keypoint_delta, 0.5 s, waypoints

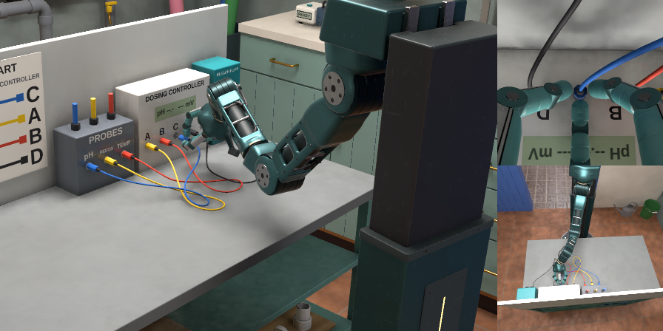R -121 771 1993, -61 61 50, -78 -39 -48, 16, tips 0 -18 151, 16 10 152, -9 5 149. Base. Camera 849, 2 39 92, 100 -4 0

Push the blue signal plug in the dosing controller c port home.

R514523486498481523476464505t500494501i504502500m489507503
